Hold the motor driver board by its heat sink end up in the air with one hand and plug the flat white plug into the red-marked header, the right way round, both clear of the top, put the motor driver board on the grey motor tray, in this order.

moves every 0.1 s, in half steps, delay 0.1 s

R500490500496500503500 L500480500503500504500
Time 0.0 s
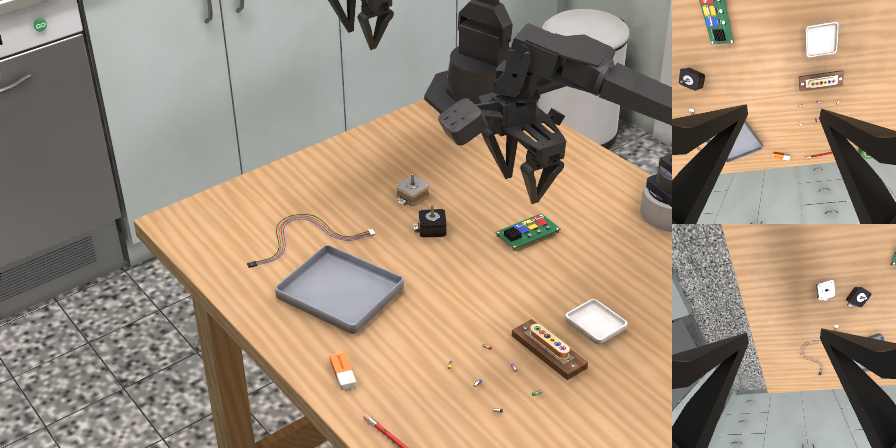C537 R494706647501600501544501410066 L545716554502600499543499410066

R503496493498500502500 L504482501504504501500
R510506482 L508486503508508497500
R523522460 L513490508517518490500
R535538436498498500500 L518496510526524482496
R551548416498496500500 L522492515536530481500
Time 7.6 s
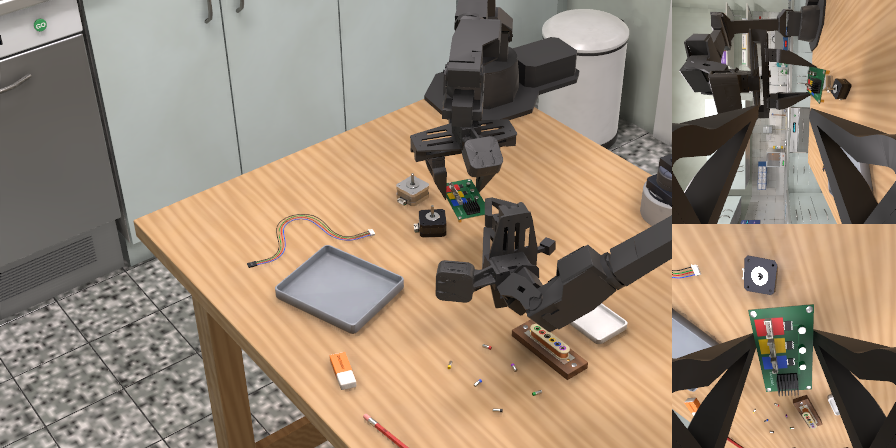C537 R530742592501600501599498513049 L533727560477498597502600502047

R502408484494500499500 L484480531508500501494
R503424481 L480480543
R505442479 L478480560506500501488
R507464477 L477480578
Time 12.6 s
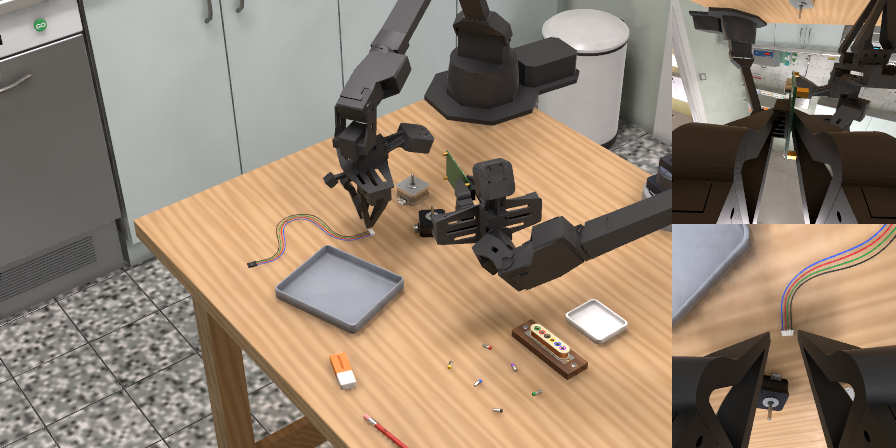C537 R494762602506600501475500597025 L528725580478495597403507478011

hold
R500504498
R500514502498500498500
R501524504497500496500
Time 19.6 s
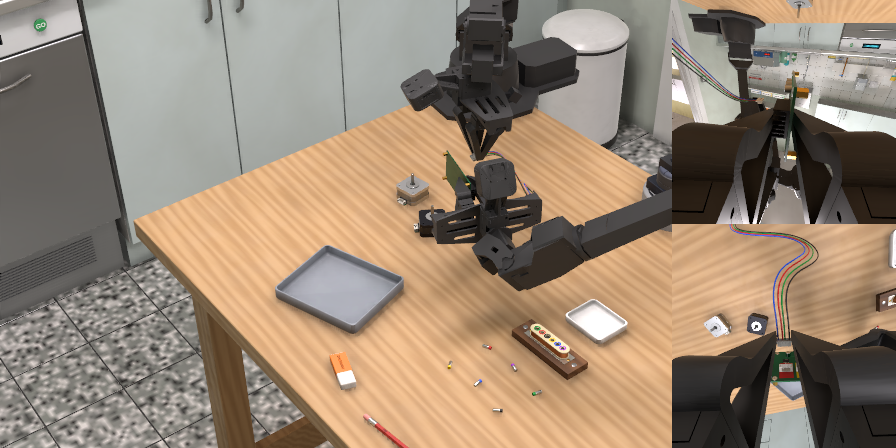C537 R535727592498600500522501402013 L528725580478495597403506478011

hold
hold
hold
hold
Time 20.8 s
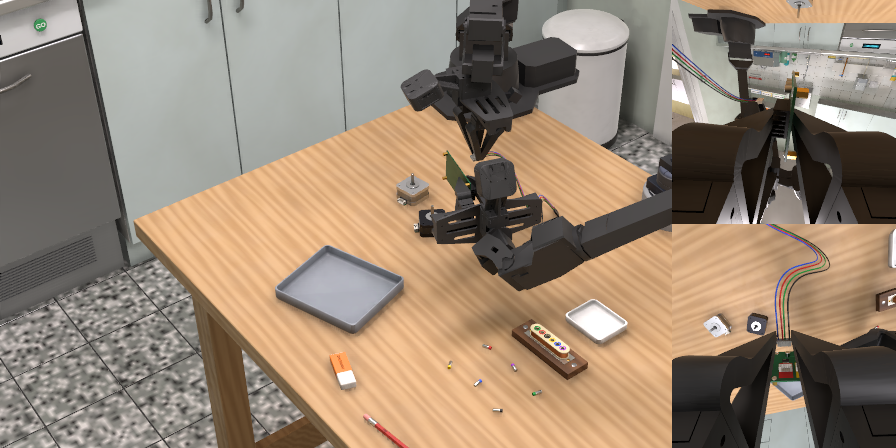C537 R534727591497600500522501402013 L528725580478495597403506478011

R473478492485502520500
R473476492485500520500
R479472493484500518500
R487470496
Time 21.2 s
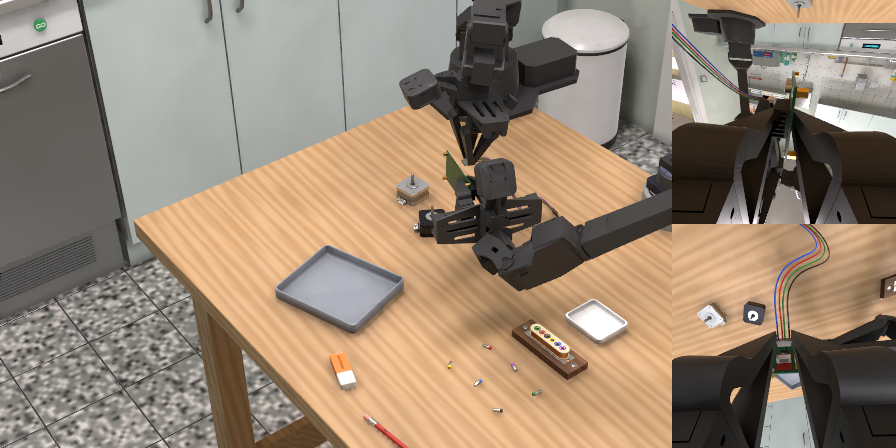C537 R530728590487599496522499402013 L528725580478495597403506478011

hold
hold
hold
hold
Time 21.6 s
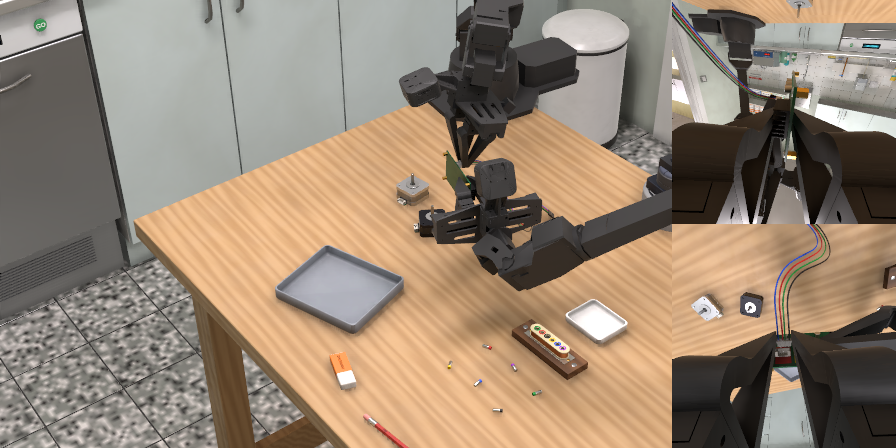C537 R529728589484599495521499402013 L528725580477495597403506478011

hold
hold
hold
R498472502494500503500 L498474498501500506500
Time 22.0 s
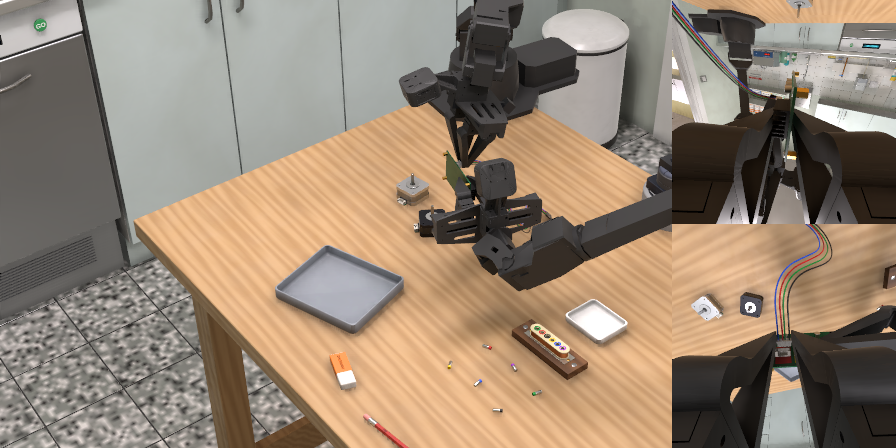C537 R529728589484599495521499402013 L528725580477495597403506478011

R496476503 L498476498499500506500
R496478503
hold
R496476503494500503500 L498472498
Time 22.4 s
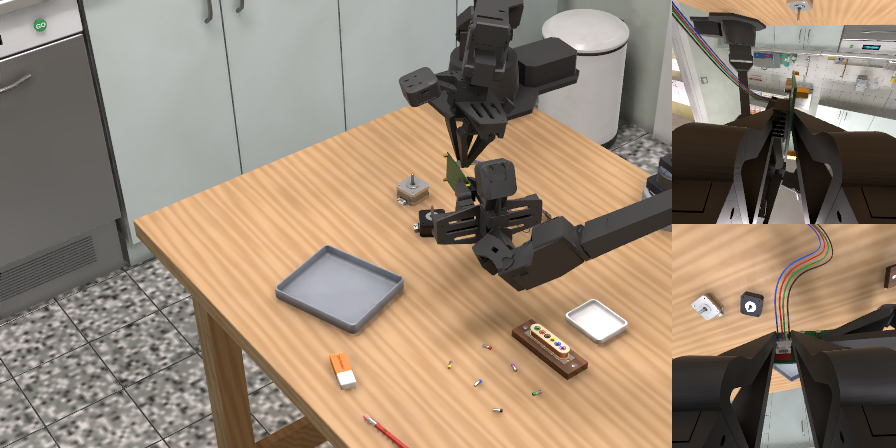C537 R529729590484599496522499402013 L528726579478496597403506478011

hold
hold
R496474499
R495474497492500503500
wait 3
R495474495490500503500
hold
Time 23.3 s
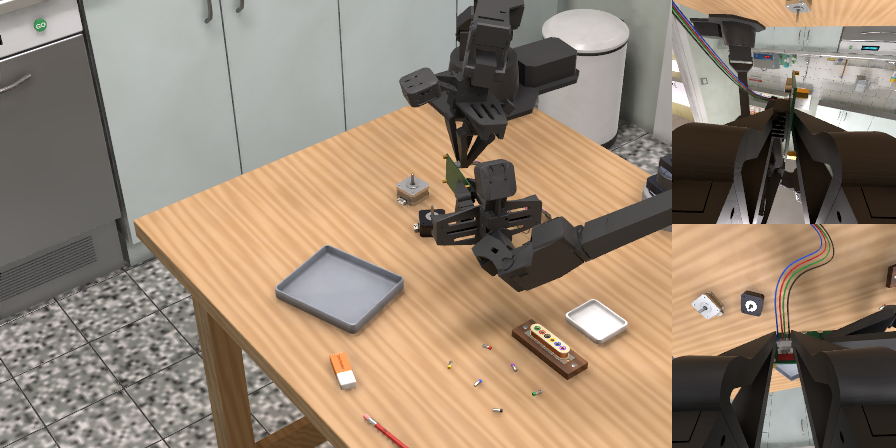C537 R529729590483598495522499402013 L528726579478496597403506478011

hold
hold
hold
hold
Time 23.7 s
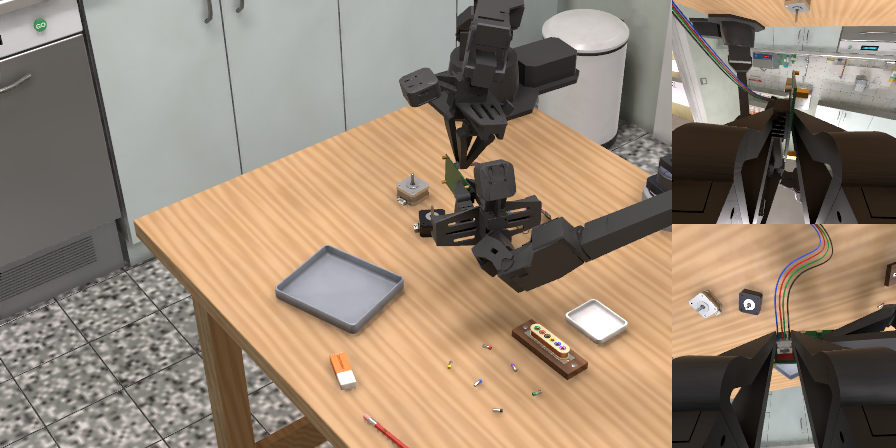C537 R529729589482598495522499402013 L528726579477496597403506478011

hold
hold
hold
hold
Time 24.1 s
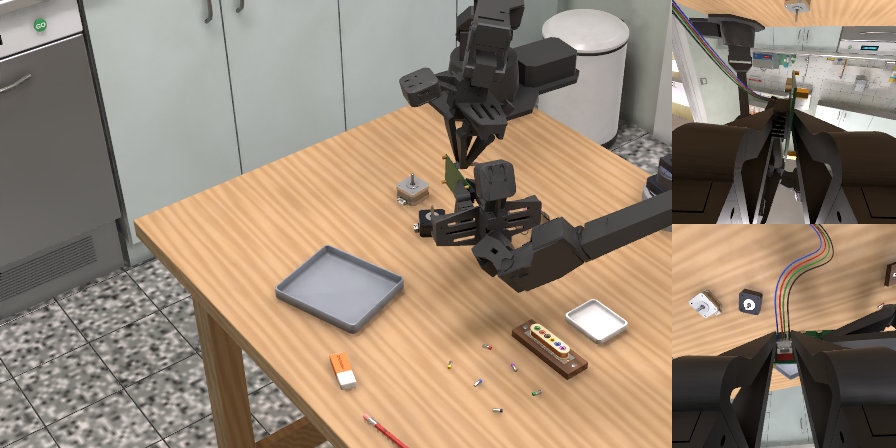C537 R529729589482598495522499402013 L527726579477496597403506478011

R494474499
R488474500 L503470504
R480472501492502503500 L505468507503502508500
R472472502492504503500 L510468513503504508500
R464472503493504505500 L514470516503506508500
R458472504493506505500 L519470521
R458472504
hold
L519470521503508506500
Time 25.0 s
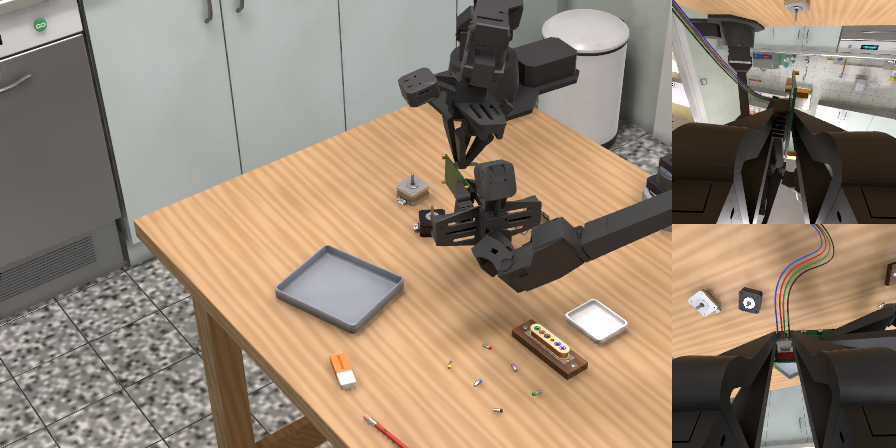C537 R528729589482598494523498403013 L527726579477496597403505477011

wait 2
R454472505493506507500 L539470545503514508500
R446470506 L556472565501522508500
R434468507491514507500 L568472581501526508500
R419468510489522510500 L578474592501530508500
R407466513492518511500 L585474599501532508500
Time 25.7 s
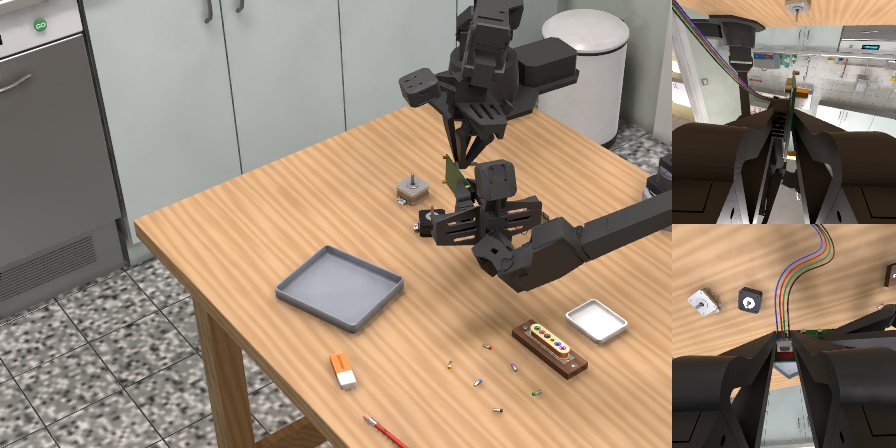C537 R528729589482598494523498403013 L528726579478496597403505478011

R397466515494510513500 L590474602
R395466515494514513500
R395466517492524511500 L589476600
hold
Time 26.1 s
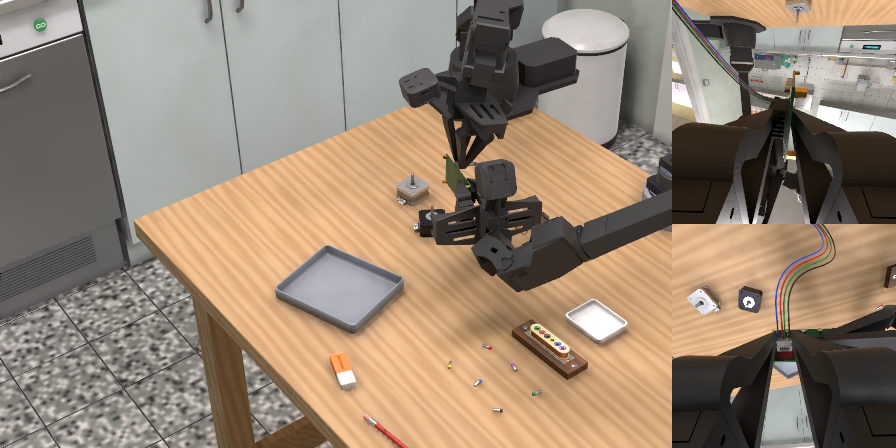C537 R528729589482598494524499403013 L528726579478497598402504479011

R397468515492522511500
L589476598
R399468515494516511500
hold
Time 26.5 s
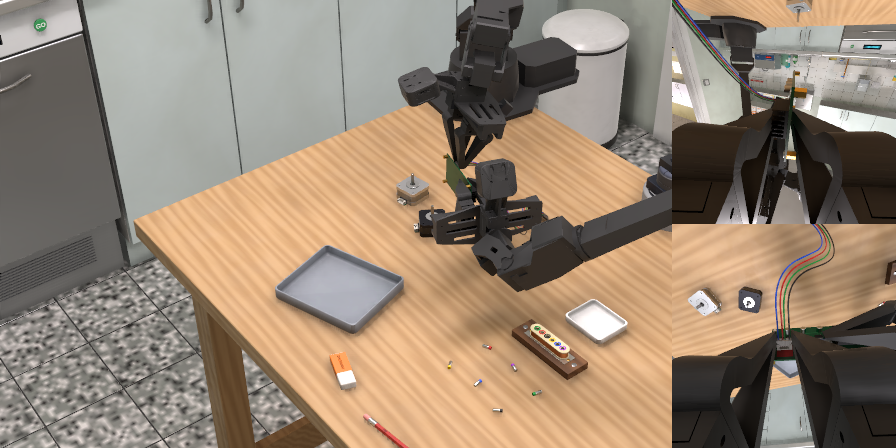C537 R528729589482598494523498403013 L528726579479496598402504479011

hold
R425470511493516509500 L565476575503522506500
R448472505493514505500 L542476553503514506500
R470474502492514503500 L520476529503508506500
R486476502492510501500 L501474510503502504500
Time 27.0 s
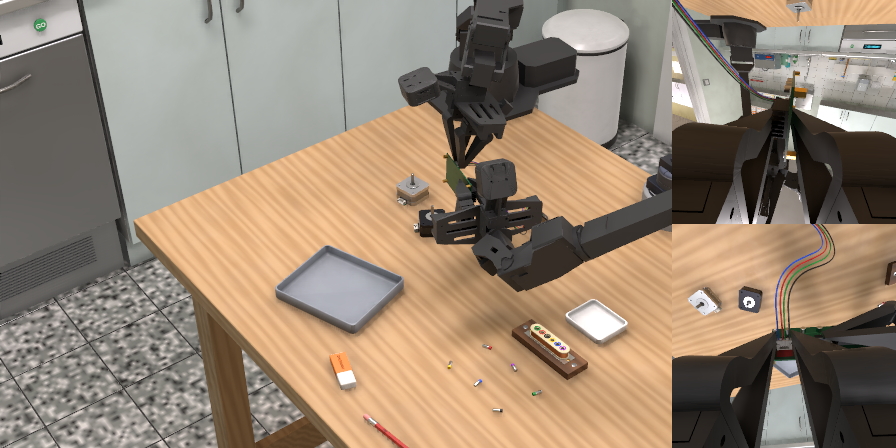C537 R528728589482598494522498402013 L528726579479496598402504479011

R494476501 L497474505503500504500
R496476501494504501500 L494474501505498503500
R498478500 L494474501503498506500
hold
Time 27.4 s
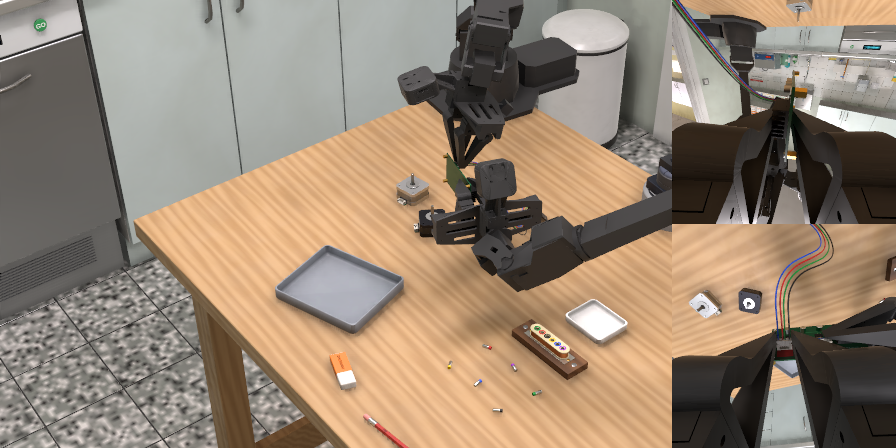C537 R528728589482598494520498402013 L528726579478496598402505479011

hold
hold
R500476500494500501510
R502472500492500501508
R504458501
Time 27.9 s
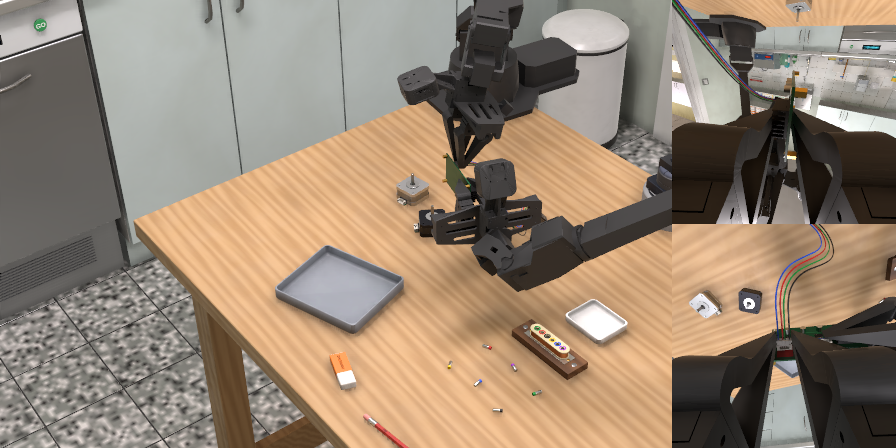C537 R528728589482598494519498402019 L528726579478496598402505478011

R504444501490502499503
R504436501490512497500
R504436499489528495500
R500446500486558490500
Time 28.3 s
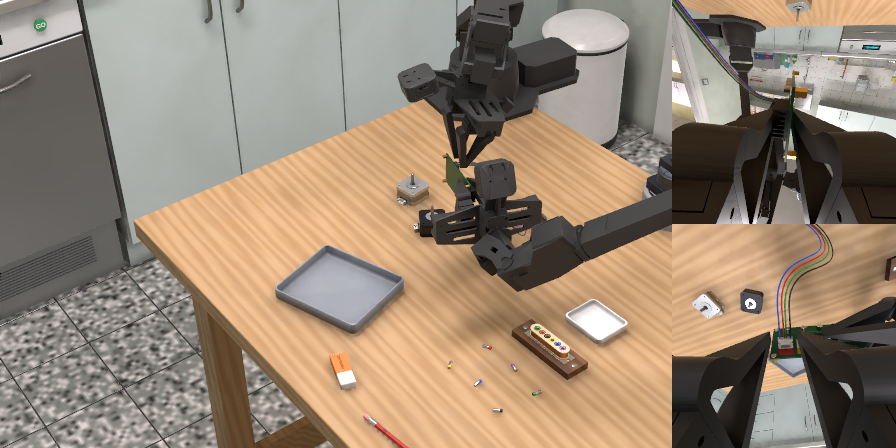C537 R528725589483598495513497401024 L528726579478496598403505478011

R498460500484586484500
R492472499483606482500
R490480497485616480500
R489484495487616482500
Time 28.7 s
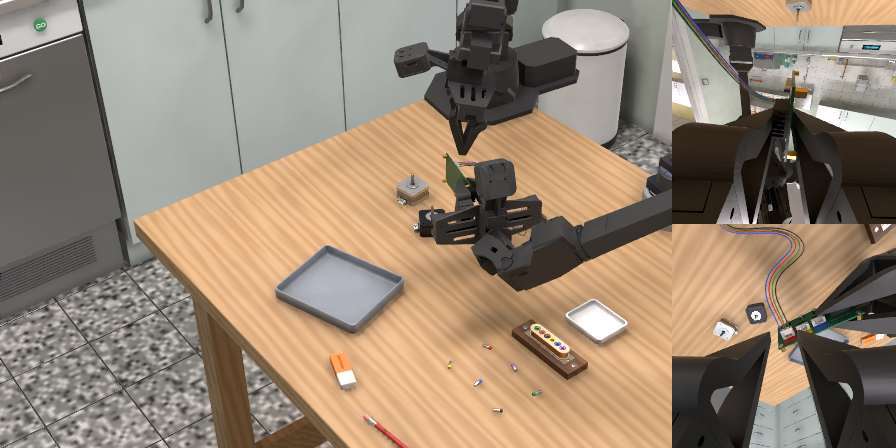C537 R528722590488599495466491406024 L528726579478496598403505478011

R491484493489616481500
R493484493491614481500
R493486495493608483500
R495500497494582487500
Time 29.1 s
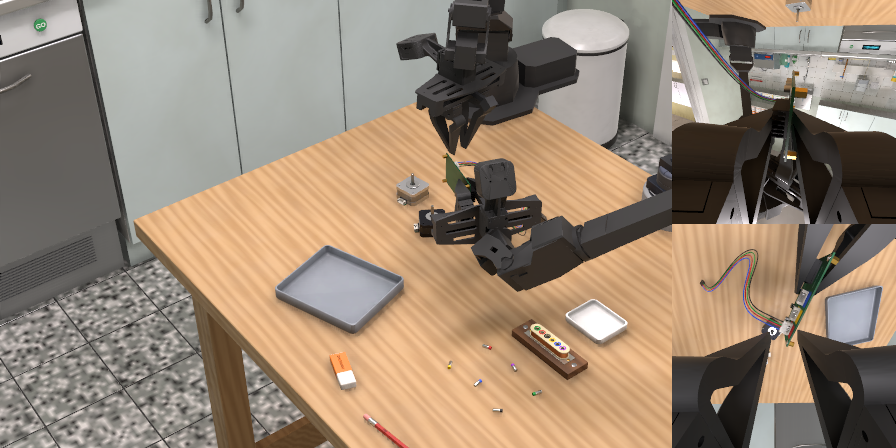C537 R527722589496600497413495451024 L528726579478496598403505478011

R497510496495554491500
R500514498493528495500
R500510500
hold
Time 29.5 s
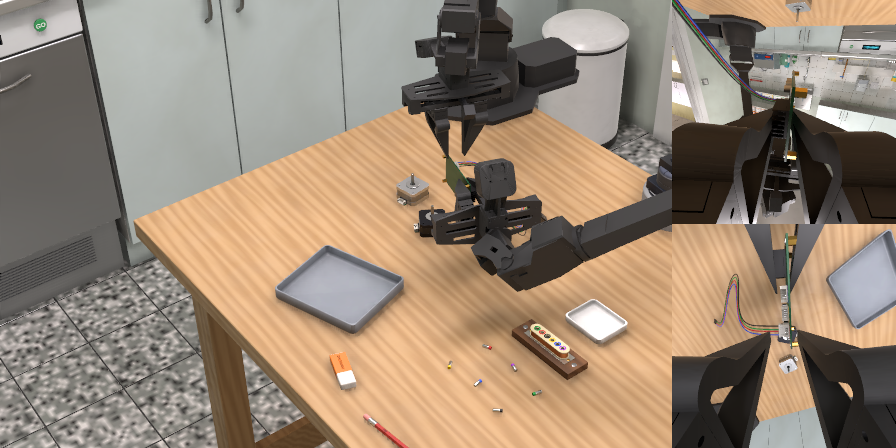C537 R527725589500600496402499480024 L528726579478496598403505478011

hold
hold
hold
R496490501
